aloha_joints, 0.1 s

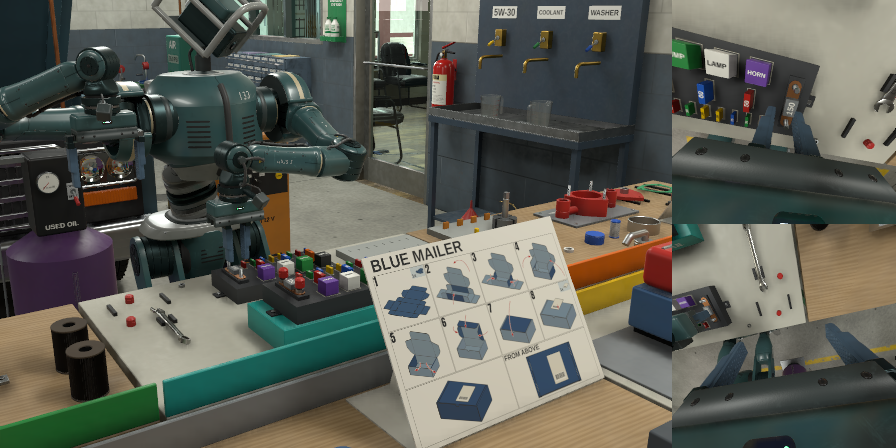R joints 110 77 -81 120 -71 112 -132, 336 -339 1125, 1 0 -100, -2 -100 0, 110. L joints 73 -2 -80 89 73 -100 87, 375 -98 932, 0 0 -100, -2 -100 0, 25. Torso joints 407. Base. Camera 1672 -718 1431, -79 53 -29, 56 83 0
[1.277, -0.033, -1.400, 1.561, 1.268, -1.739, 1.525, 0.23, 1.912, 1.343, -1.408, 2.092, -1.246, 1.952, -2.307, 1.00, 0.407, 0.000, 0.000, 0.000]

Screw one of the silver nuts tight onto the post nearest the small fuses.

[1.305, 0.095, -1.415, 1.743, 1.326, -1.738, 1.554, 0.23, 1.911, 1.345, -1.408, 2.093, -1.247, 1.950, -2.307, 1.00, 0.408, 0.000, 0.000, 0.000]
